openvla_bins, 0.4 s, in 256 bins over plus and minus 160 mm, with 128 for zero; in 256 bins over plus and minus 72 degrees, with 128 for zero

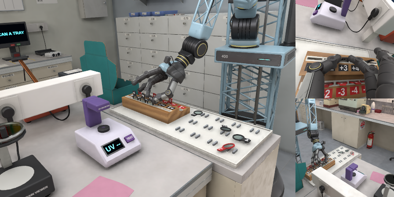R 20 -12 983, -66 75 -8, -64 -50 59, 19, tips 0 -22 176, 30 95 176, 0 20 178, -30 94 176. Camera 430, -5 -94 -35

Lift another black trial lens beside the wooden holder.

129 125 127 128 128 128 39 128 128 128 128 142 120 128 128 128 128 144 119
